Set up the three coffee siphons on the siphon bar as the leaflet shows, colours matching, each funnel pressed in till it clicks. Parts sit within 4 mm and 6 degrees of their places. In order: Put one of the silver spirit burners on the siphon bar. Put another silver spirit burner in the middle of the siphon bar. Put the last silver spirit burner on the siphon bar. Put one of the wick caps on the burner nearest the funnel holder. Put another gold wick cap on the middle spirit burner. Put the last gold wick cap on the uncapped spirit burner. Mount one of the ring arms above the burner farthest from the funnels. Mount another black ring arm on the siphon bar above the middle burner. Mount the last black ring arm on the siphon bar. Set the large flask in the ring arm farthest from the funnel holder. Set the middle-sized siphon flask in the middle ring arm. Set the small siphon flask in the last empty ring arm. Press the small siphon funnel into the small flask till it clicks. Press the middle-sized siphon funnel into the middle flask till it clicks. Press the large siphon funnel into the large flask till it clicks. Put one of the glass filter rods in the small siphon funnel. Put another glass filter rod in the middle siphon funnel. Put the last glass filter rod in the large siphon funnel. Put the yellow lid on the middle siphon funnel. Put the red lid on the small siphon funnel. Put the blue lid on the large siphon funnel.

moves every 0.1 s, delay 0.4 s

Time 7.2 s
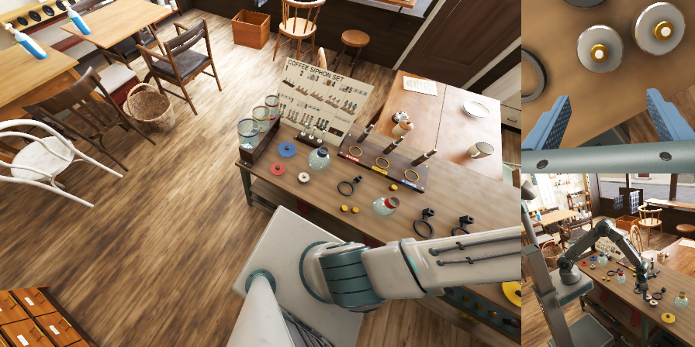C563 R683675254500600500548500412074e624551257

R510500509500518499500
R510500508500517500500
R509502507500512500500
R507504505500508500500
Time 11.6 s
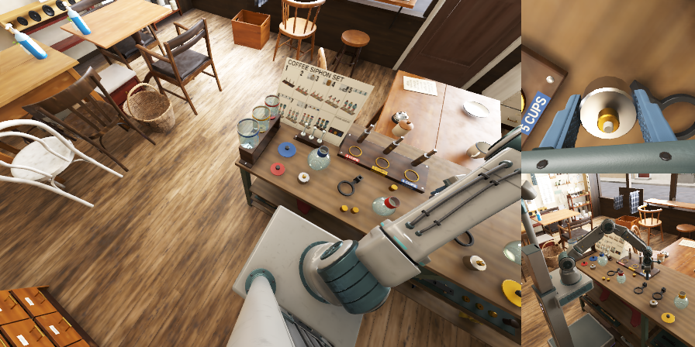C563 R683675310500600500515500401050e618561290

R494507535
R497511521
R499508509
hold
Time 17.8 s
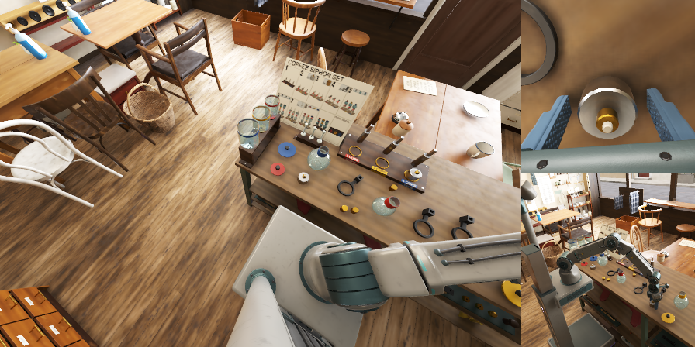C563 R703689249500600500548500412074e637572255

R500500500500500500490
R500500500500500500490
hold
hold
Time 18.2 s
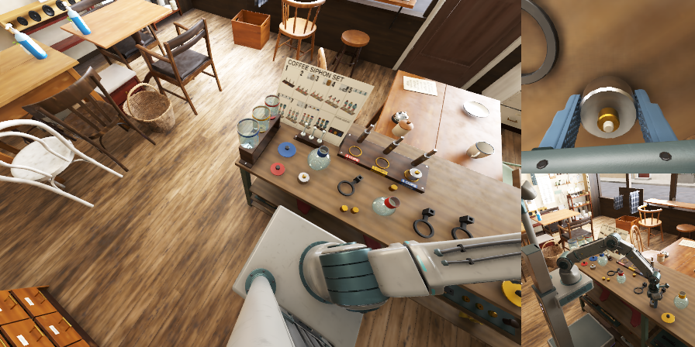C563 R703689249500600500549500413051e637572255

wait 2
R500491500
R499482503
R494474512
R488475524
R482480537
R478488545
R476493549
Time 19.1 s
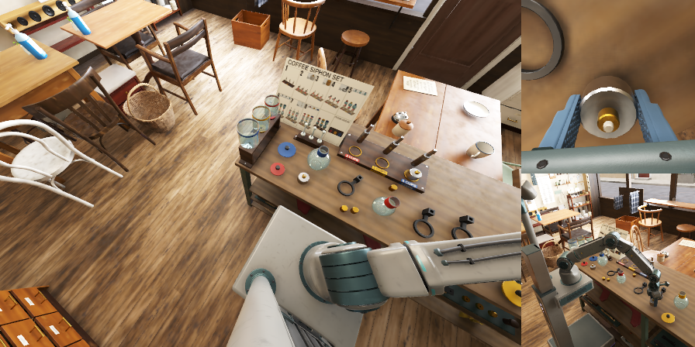C563 R703684250500600500549500413051e636570255

R476495550
R476496550
R476496550
R475496550
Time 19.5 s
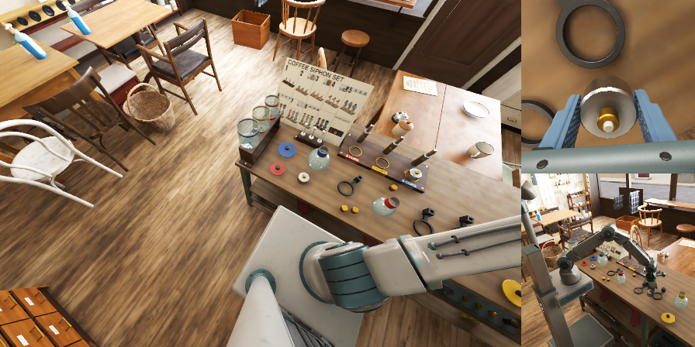C563 R694677268500600500549500413051e628560266

R475495550
R476496550
R476496550
R476496550
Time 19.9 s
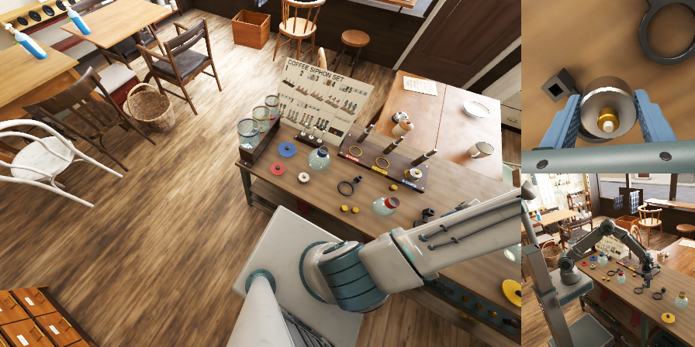C563 R684675289500600500549500413051e621556277

R475496550501500500500
R475496550
R476495549e479502527
R476495550e479504527
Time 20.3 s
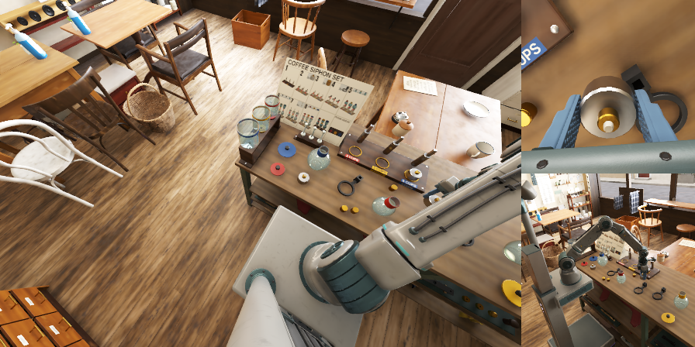C563 R675674307500600500549500413051e615555286

R476496550
R475497549
R476498548
R478503546
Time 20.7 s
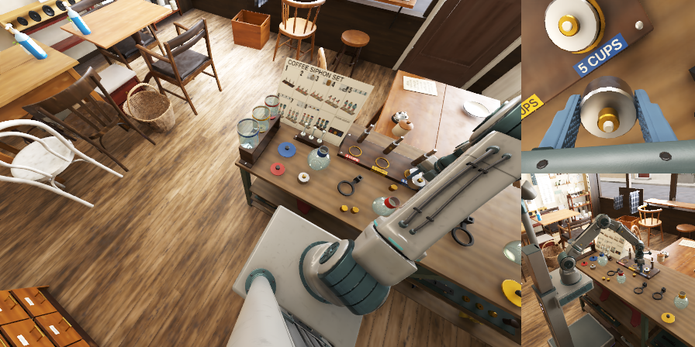C563 R663672331500600500549500413051e605555299

R481509540
R487515526
R493516513
R498510504
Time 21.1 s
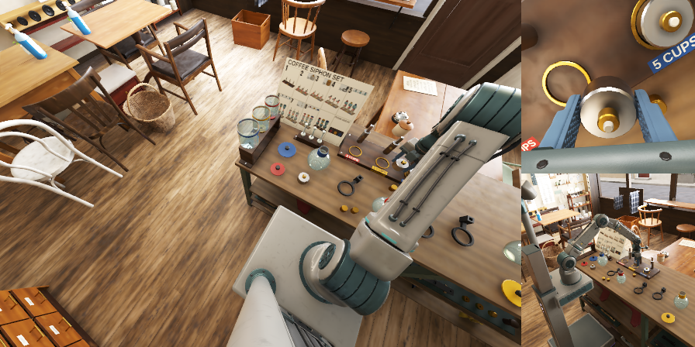C563 R655671348500600500549500413051e600558306

hold
hold
hold
R499508499
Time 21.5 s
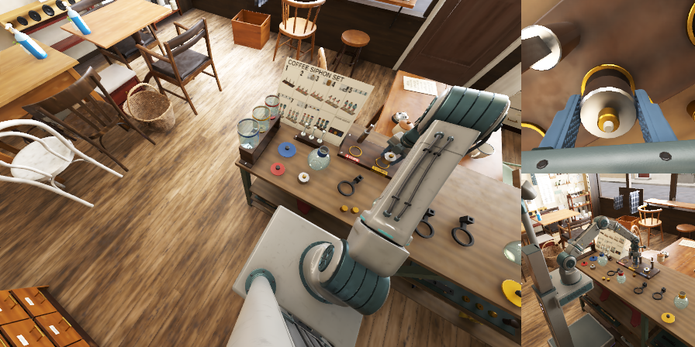C563 R650678358500600500549500413051e597564313

R499515498
R499516498
R500512499
hold
R500502500
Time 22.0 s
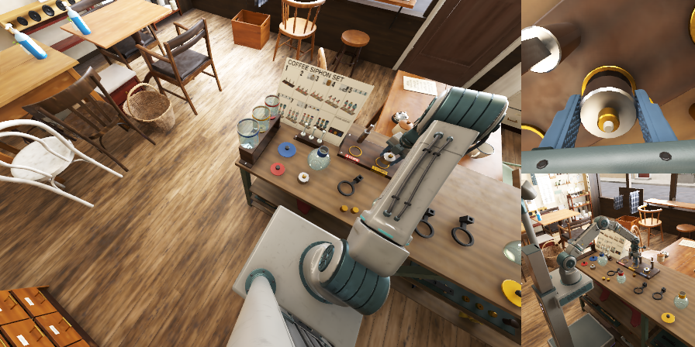C563 R650680358500600500549500413051e598566314

hold
hold
R500500500500500500515
hold
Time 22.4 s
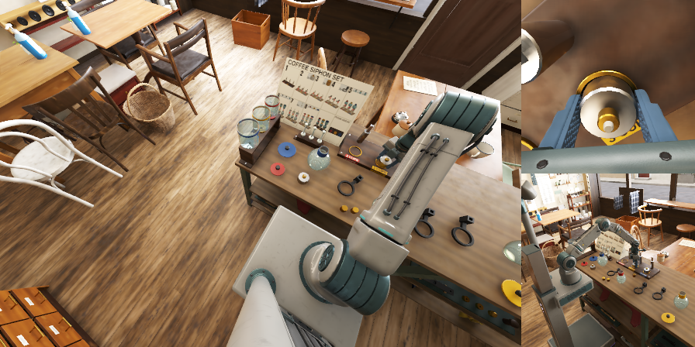C563 R650684357500600500549500413051e599568314

hold
hold
R500495500
R500486500
